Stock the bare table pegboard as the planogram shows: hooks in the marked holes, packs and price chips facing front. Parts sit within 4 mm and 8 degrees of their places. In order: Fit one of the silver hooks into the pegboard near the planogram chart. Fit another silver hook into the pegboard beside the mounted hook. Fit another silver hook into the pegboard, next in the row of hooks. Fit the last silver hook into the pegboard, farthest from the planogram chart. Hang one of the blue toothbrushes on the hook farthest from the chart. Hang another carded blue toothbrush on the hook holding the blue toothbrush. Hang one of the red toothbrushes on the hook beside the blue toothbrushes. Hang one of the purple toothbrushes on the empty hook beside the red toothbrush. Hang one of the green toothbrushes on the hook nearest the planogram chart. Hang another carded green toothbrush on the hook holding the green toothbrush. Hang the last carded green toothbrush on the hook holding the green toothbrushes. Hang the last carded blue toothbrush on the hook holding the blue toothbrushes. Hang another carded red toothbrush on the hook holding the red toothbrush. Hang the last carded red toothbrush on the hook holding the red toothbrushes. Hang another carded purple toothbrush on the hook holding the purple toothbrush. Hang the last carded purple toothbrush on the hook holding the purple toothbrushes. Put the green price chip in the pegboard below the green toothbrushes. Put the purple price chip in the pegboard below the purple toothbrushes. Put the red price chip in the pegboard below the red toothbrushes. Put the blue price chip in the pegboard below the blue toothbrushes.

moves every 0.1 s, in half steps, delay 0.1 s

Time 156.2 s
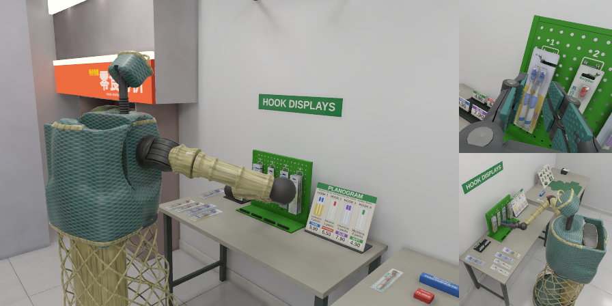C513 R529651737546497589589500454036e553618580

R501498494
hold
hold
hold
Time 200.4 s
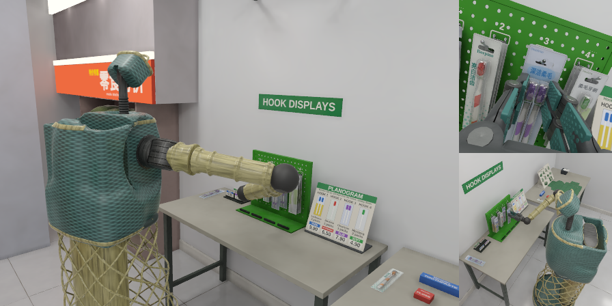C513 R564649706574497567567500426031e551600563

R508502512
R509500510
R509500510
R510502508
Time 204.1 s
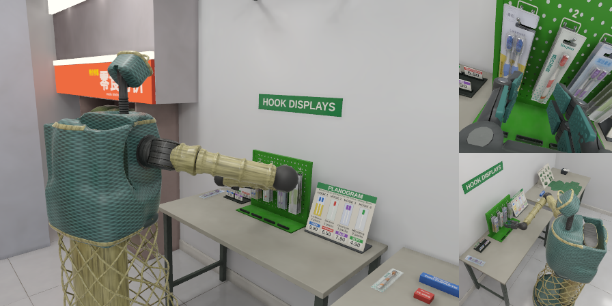C513 R527657729569537562567497426057e557610600

R427516595477498523500e495516639
R427516600477498523500e487514639
R430516600477498523500e481510633
R432518599478498522500e473510629
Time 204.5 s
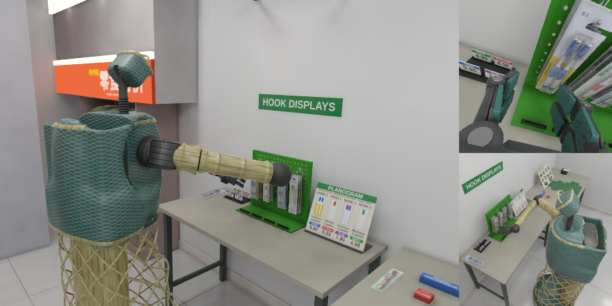C513 R513660748562556555568496427061e556613623

R436520598478498522500e467508623
R438520602478498525500e463508617
R441522602478498525500e457512611
R443522601480498523500e454512603
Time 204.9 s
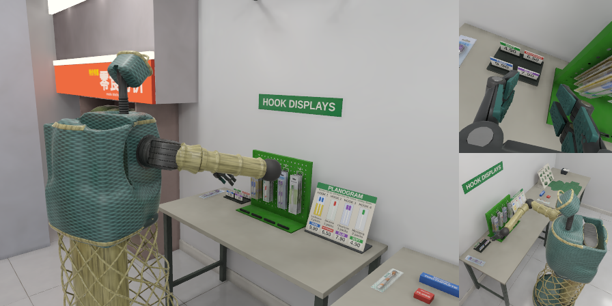C513 R499665770550574544570495428061e549615650

R446524602478498522500e448512602
R449526604478496522500e443512598
R452530604480496523500e437514596
R459532604481498522500e433512591
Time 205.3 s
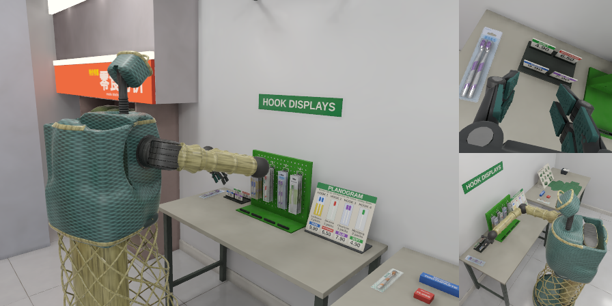C513 R487671793536588531572495430061e537618674

R464536604481498522500e426514591
R469538605481498522500e419514588
R478544604481498522500e411514586
R488548600481498522500e403514585
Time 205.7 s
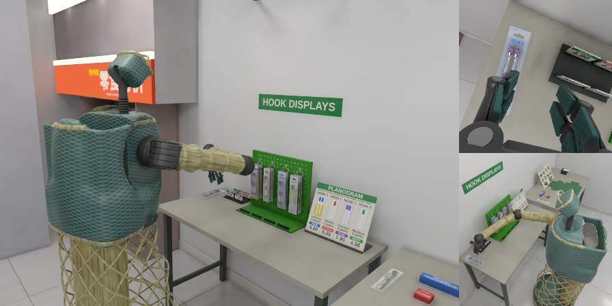C513 R479680819517598514573497432061e515621699

R499550585483498518500
R511550570487498516500
R516544557489498512500
R515536540493498507500
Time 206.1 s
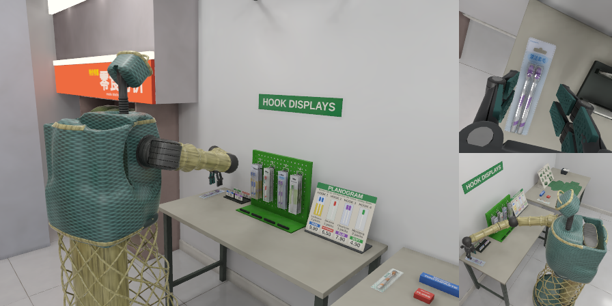C513 R479690835502600502575499433061e494622715

R511524524496498505500
R511512509
hold
hold
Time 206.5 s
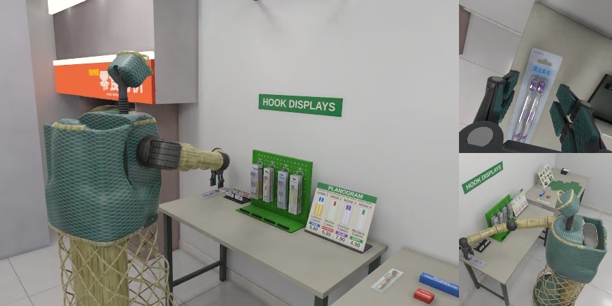C513 R481694838499600499575500434061e487622719

hold
R500500500
hold
R503500498
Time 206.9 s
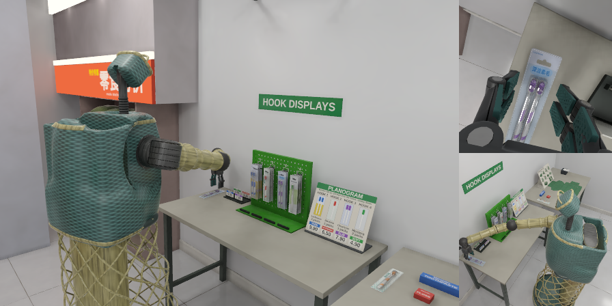C513 R481694838500600500575500434061e487622719

hold
R503500498
hold
R500500500
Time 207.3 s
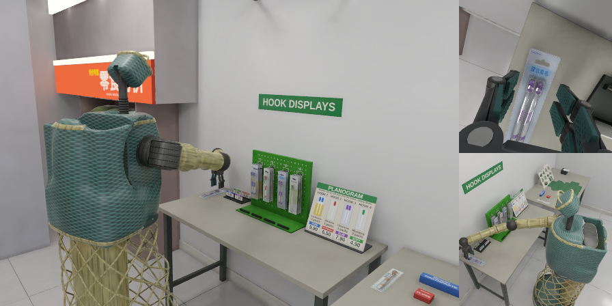C513 R481694838500600500575500434061e488622719

hold
R499508498500502500500
R497520495500502500484
R497530495
